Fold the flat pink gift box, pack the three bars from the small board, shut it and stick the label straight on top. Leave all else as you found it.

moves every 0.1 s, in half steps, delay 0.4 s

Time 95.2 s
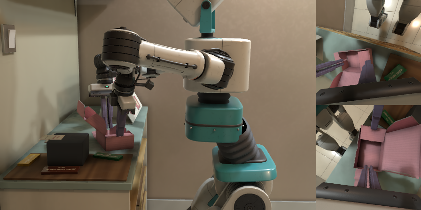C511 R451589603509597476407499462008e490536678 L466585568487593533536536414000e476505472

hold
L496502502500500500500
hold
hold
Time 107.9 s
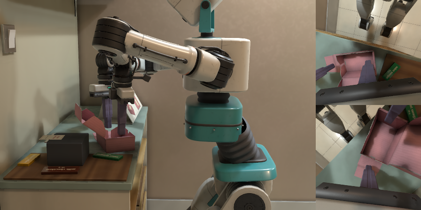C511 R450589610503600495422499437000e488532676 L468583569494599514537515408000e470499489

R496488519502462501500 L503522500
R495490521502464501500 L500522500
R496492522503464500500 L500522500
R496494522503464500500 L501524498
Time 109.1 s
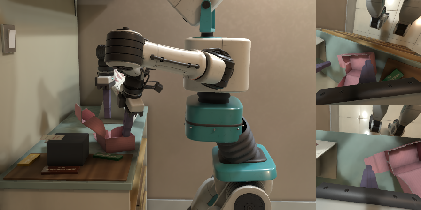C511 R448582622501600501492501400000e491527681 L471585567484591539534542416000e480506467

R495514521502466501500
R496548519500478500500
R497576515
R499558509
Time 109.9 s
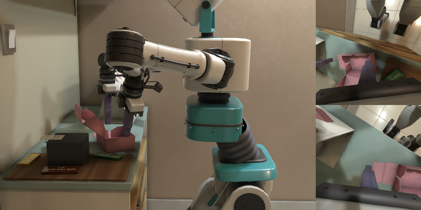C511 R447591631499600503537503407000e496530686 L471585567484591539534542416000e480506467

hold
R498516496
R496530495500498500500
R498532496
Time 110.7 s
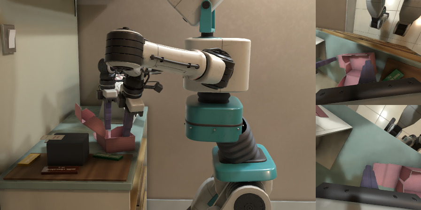C511 R446598631498600503538504407000e496532686 L471585567484591539534542416000e480506467

R503506485498500499500
R506506482497500498500
R506506482495500496500
R504506488489500495500
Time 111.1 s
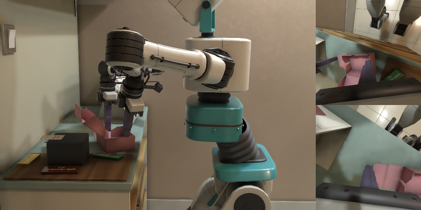C511 R446599631498600504538504407000e496533686 L471585567484591539534542416000e480506467

R503506490483500493500
R503506490480498493500
R504504488480498493500
R504500488486500495500
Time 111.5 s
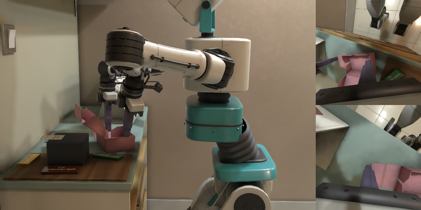C511 R447599629499600502537503407000e496534685 L471585567484591539534542416000e480506467

R505496486
R504490488498500499500
R505484486500498500500
R505480484500498500500 L501524498497500498500
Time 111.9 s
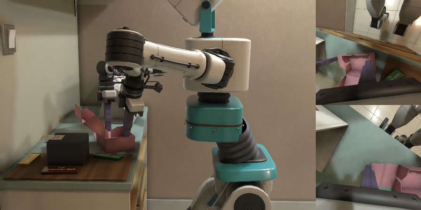C511 R447599629503600492538491408000e498535687 L471585567484591539534542416000e480506467

R506478482500498500500
R508480479
R508486476
R510494473491498496500
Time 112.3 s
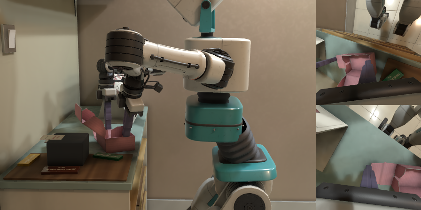C511 R447597628503600491537491408000e498534688 L471585567484591539534542416000e480506467

R511500471484498491500
R511510471478498489500
R506510477477500491500
R506514482480500493500
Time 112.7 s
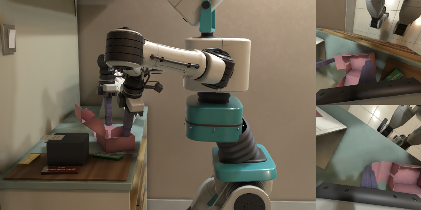C511 R448592626502600492537492407000e497532687 L471585567484591539534542416000e479506467

R506518485485500494500
R504518488
R501510491500500500500
R503492490512500504500
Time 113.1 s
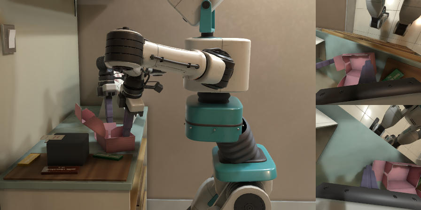C511 R450593621509597478537476410000e498534687 L471585567484591539534542416000e480506467

R506472485523500509500
R509464474525498510500
R512466469520500507500
R514472463516500505500e469474468
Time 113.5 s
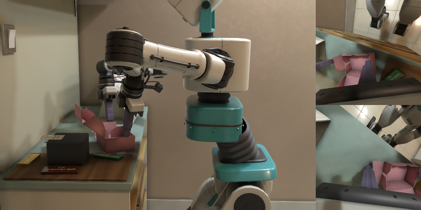C511 R451595618510596475536473411000e499537688 L471585567484591539534542416000e479506467

R515478462514500505500e470474466
R517484460510500503500
R515492462508500503500
R514498463506498502500
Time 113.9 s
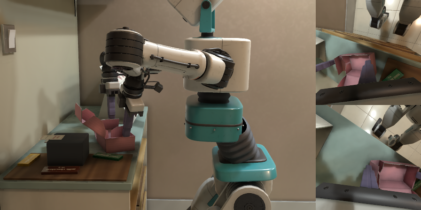C511 R454588613503600491537490408000e493532683 L471585567484591539533542416000e479506467

R512502469504498501500
R507502480
hold
hold
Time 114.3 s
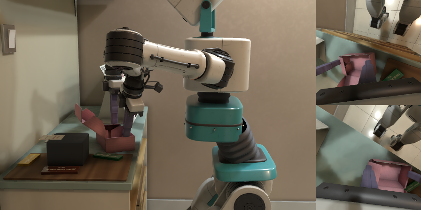C511 R457584605500600499537499407000e487527675 L471585567484591539533542416000e479506467

hold
hold
R506508482
R512512467
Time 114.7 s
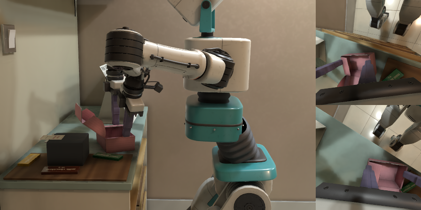C511 R459584601500600500538500407000e485527671 L471585567484591539533542416000e479506467

R513514465
R511520468
R507524480
R503524490
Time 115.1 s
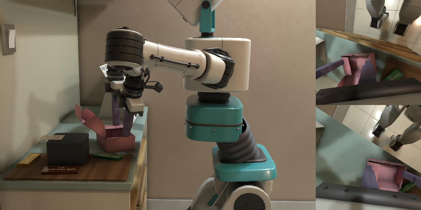C511 R459585599499600500538500407000e484527670 L471585567484591539533542416000e479506467

R500526497
R496526505
R495522511
R492516514
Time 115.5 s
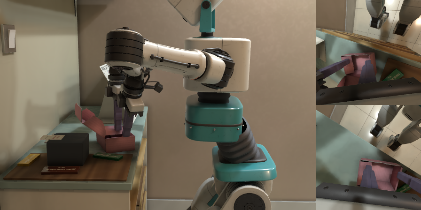C511 R462588594500600500538500408000e482529666 L471585567484591539533542416000e479506467

R490510520
R488506523
R489502522
R490504517
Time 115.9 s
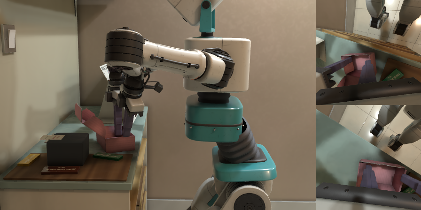C511 R461593595500600500538500408000e483531666 L471585567484591539533542416000e479506467

R491510513504500501500
R493516510506502502500
R494522508
R493526510
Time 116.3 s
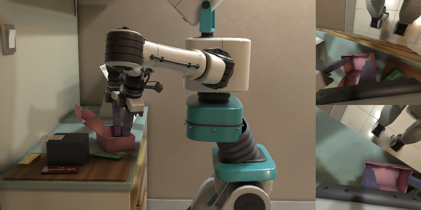C511 R460594598500600499538499408000e484532670 L471585567484591539533542416000e479506467

R496524509504500501500
R496522509
R496522509
R497522508
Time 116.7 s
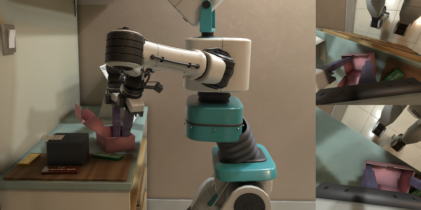C511 R460595599499600501538501407000e484532669 L471585567483590539533543416000e479506467

hold
hold
R497522508
hold
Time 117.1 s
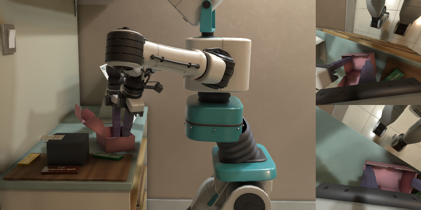C511 R459597599499600502538502407000e484533669 L471585567483590539533543416000e479506467

R498514503
R501502496
R504484491498500499500 L501512498
R505464486495500496500 L501496498497500498540
R501436496 L496468492497502498540
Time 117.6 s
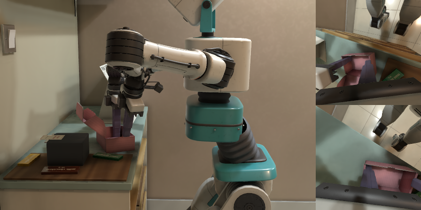C511 R459597599498600502538503407000e484533669 L471585567483590539533543416000e479506467

R494414508498500499500 L490438483496504499540
R492430514498510496500 L488442476490514500540
R493468513495522489500 L488468472486524499540e512476497
R493494510493530485500 L485490469483530500540
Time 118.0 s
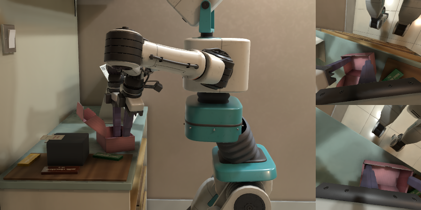C511 R460595597499600501538502407000e483531668 L471585566484591538534541415000e479505468

R494502508493534485500 L485498467481532499540
R495504506493534485500 L486498465481532499530
R495506506493532485500 L484500464481530499500
R494508508493532485500 L483502465482530501500
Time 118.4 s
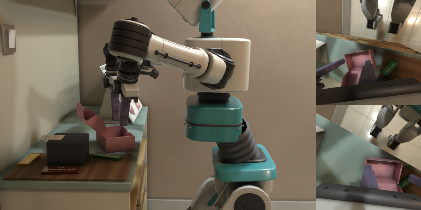C511 R459580599503600499530498405000e484525669 L469574562488593534525535410002e483500465

R493506507493534485500 L483502465482532501500
R494504505493534485500 L484500464481532499500
R495506506495532484500 L483500465481530499500
R494506508495532484500 L483500465482530501500e494488515
